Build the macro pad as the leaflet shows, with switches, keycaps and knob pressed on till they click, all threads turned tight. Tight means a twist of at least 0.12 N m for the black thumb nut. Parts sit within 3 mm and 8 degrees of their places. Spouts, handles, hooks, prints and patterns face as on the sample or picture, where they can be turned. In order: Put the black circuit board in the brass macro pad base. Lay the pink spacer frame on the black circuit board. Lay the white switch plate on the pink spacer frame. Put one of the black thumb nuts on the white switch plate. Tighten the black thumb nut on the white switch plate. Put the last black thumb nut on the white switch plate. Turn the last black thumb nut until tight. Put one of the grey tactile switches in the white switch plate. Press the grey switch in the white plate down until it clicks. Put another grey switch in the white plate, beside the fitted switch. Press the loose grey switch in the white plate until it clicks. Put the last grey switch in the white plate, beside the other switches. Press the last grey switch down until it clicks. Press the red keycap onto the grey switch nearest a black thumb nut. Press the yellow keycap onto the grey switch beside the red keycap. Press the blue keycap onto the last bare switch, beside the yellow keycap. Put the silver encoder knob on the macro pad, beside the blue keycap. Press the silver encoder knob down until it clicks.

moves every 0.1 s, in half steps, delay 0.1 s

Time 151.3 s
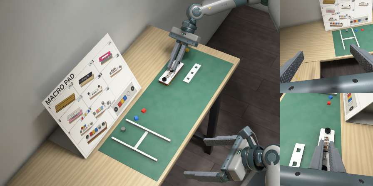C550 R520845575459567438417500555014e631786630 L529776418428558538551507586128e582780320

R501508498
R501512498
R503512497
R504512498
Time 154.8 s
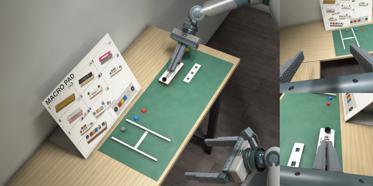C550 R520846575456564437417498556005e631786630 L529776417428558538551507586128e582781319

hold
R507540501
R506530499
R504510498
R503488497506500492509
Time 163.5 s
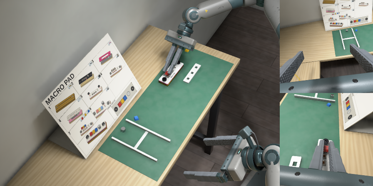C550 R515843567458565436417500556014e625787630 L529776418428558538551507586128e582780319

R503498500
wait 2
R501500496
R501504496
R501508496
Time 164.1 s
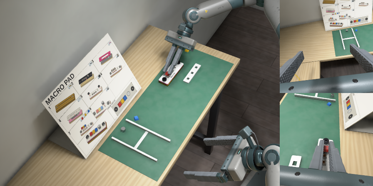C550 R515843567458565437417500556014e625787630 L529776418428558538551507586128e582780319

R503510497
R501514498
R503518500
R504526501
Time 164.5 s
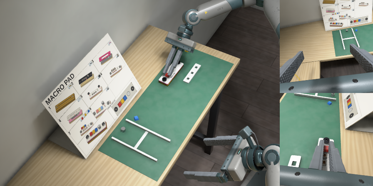C550 R515845567457564436417500556014e625787630 L529776418428558538551507586128e582780319

R506536502
R507542503501500498500
R507548503
hold
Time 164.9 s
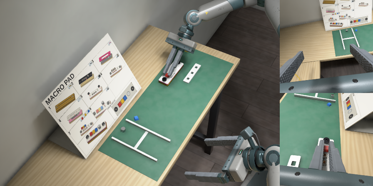C550 R515845567455562435417499556014e625787630 L529776417428558538551507586128e582780319

hold
hold
R506536502
R504524501
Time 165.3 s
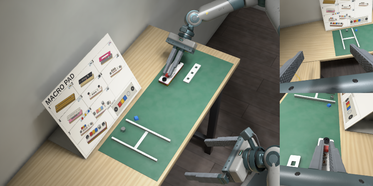C550 R515845567455561435417498556014e626787630 L529776417428558538551507586128e582780319

R503512500
R503502500
R503500500
R503500500504500498511
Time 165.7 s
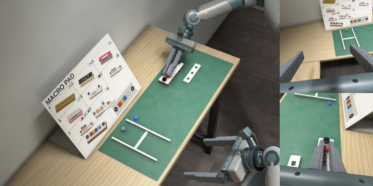C550 R515845567457563436417500556014e625787630 L529776417428558538551507586128e582780319

hold
hold
hold
R503494500
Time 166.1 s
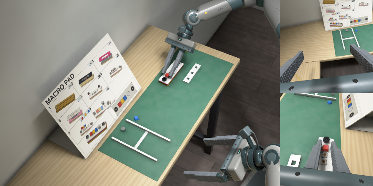C550 R515846567457564437417500556025e625787630 L529776418428558538551507586128e582780319

R506486502
R510476510500502500500
R520464526500512500500
R530456545500528500505
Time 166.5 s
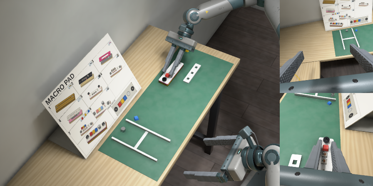C550 R515844568457565437417500556025e626787630 L529776418428558538551507586128e582780319

R542462560500548500500e606538503
R547474569500564500500e622544499
R550486572500574500500e620540492
R549490573500578500500e617528489
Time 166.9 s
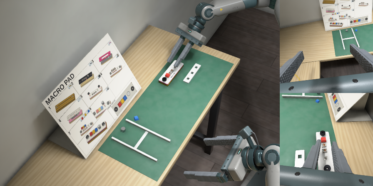C550 R522839578442565451435500576030e641792630 L529776418428558538551507586128e582780319

R550494574500578500500e602524485
R552496576500578500500e588522484
R552498576500580500500e572528484
R551500577499580502500e552532483
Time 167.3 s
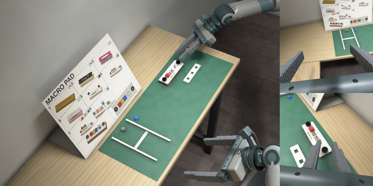C550 R530838590427566480473500596030e659797628 L529776418428558538551507586128e582780319

R552504578499580502500
R552506578499580502500
R553510574500578500500
R548510567500572500500
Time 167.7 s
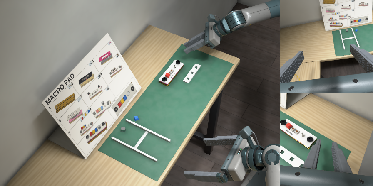C550 R538840602426566512517500599030e667802625 L529776418428558538551507586128e582780319

R540510553500556500500e487514503
R528506538500540500500
R519504521500522500500
R510500510500512500500
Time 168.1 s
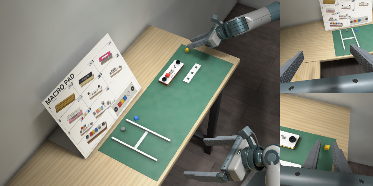C550 R544841611433566534545500589030e666804625 L529776418428558538551507586128e582780319

hold
hold
R501498498
hold
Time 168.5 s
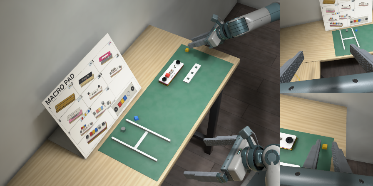C550 R545841612434566536548501588030e665804626 L529776418428558538551507586128e582780319

R498504499
R492514504
R484530507
R476544511
R476548511
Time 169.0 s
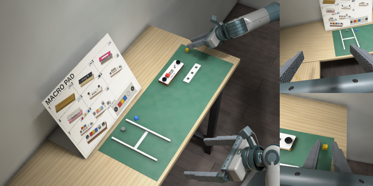C550 R544844612434566536548501588030e664804626 L529776418428558538551507586128e582780319

R478540511
R487524507
R495512503
hold
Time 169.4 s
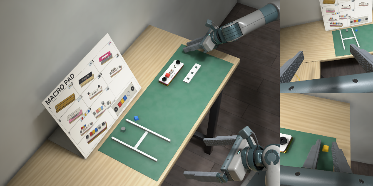C550 R540851614434566536548500588030e661803627 L529776418428558538551507586128e582780319

hold
hold
R501498498500500500470
hold
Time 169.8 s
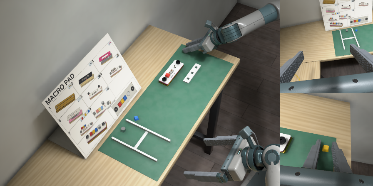C550 R539851614434566536548501588029e660803627 L529776418428558538551507586128e582780319

hold
R503496500
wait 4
R501498498
hold
R501498496
hold
hold
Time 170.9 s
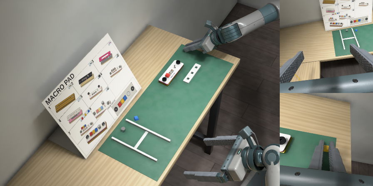C550 R539851614434566536548501588015e660803627 L529776418428558538551507586128e582780319

hold
R501496498
hold
R501494498
R501484498
R501468498
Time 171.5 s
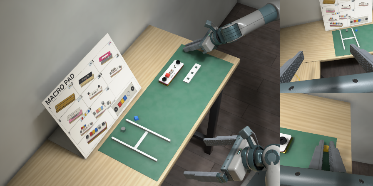C550 R539851614434566536548501588015e660803627 L529776418428558538551507586128e582780319

R498440493500494500500e500500500
R493420484502486501500
R477424461502464501500
R465446438500442500500e508492499
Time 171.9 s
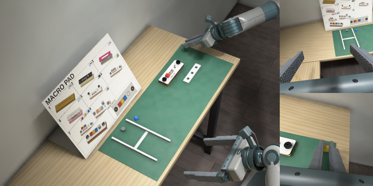C550 R538842612432566533544500590015e660803627 L529776418428558538551507586128e582780319

R456472421500424500500e507488501
R452486413500416500500e499484504
R454494411499414502500
R455496409499414502500
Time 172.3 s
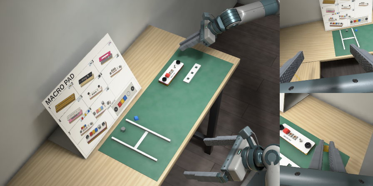C550 R531838600426567504505500600015e661801627 L529776418428558538551507586128e582780319

R457496411499414502500
R458496412500414503500e425472514
R461496412500414503500
R462498413497414503500
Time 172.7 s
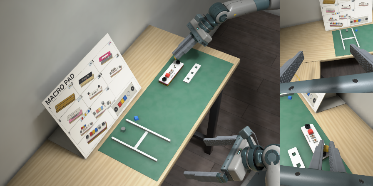C550 R524838586432567469459500591015e653795629 L529776418428558538551507586128e582780319

R468502415499416502500
R472510423499424502500
R481518444499444502500
R489526466499466502500
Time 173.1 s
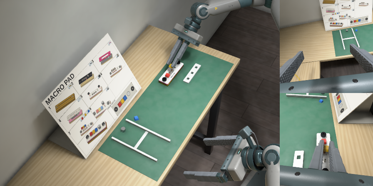C550 R518840573453566442423501564015e636790630 L529776418428558538551507586128e582780319

R498520483
hold
R503502497
hold
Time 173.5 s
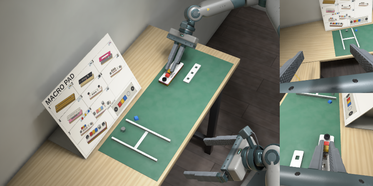C550 R517843571458566437417501556015e628788630 L529776418428558538551507586128e582780319

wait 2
R501502498
R501506498
R501512498
R501516498
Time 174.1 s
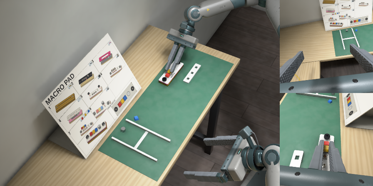C550 R517844570458566437417501556015e628788630 L529776418428558538551507586128e582780319

R503524500
R504530501
R506538502
R507546503
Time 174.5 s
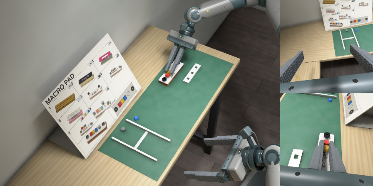C550 R517845571458565437417500556015e628788630 L529776418428558538551507586128e582780319

R507546501
R507546501505498494500
hold
hold
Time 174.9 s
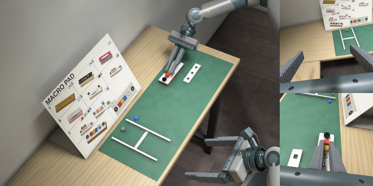C550 R517846571456562436417499556014e628788630 L529776417428558538551507586128e582780319

hold
R506536499
R504524498
R504512498
R503502497
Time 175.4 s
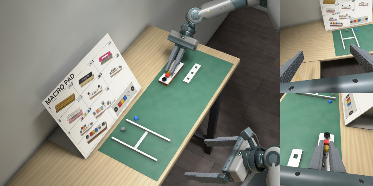C550 R517846571457563436417499555014e628788630 L529776417428558538551507586128e582781319

R503500497
R503500497504500498511
hold
hold
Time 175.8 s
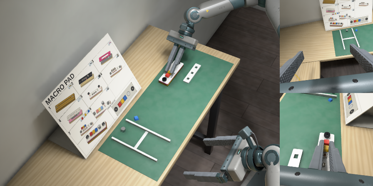C550 R517846571459565437417500555016e628788630 L529776418428558538551507586128e582780319

R501496498500500500500
R503494500
R506486505
R508474506500502500505
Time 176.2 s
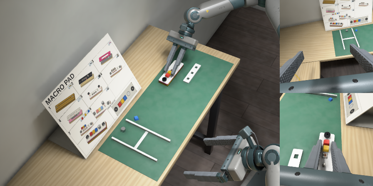C550 R517846571459566437417500555025e628788630 L529776418428558538551507586128e582780319

R498460490499510502500
R485452465500518500500
R463458429500528500500
R444472401500534500500
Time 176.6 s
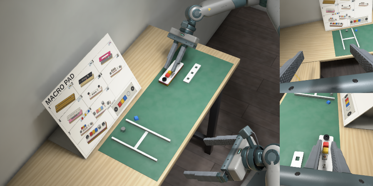C550 R517841570456566439419500559025e629788630 L529776418428558538551507586128e582780319

R439484388500536503500
R440490390497536503500
R444490395497534503500e407466478 Le502502501
R447490398497534503500e396464472
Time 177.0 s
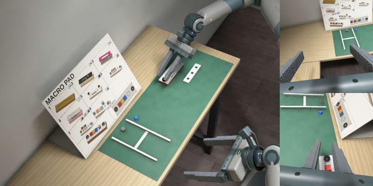C550 R507838554445566449432500573030e619785629 L529776418428558538551507586128e582780319

R447490400499532502500e387474465 Le498504499
R444498395499536502500e372492455
R435504386497538503500e351502436
R434512382497540503500
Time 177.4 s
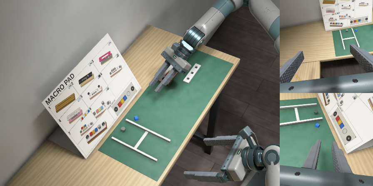C550 R498837538437566460446500584030e602780624 L529776418428558538551507586128e582780320

R437514387496538505500
R449512410499532504500
R465510435499524504500
R482506462
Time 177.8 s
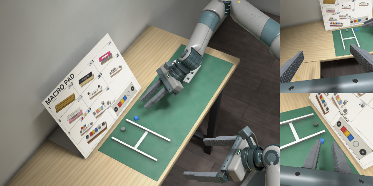C550 R488840520429565473464500593030e577782611 L528776417428558538551507586128e582780320

hold
hold
R500498497
hold
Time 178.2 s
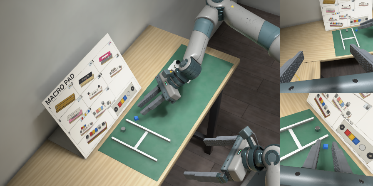C550 R485841515427564477470500595030e571784606 L529776417428558538551507586128e582780320

hold
R494510498
R484522497498502499500
R474540494e480516484
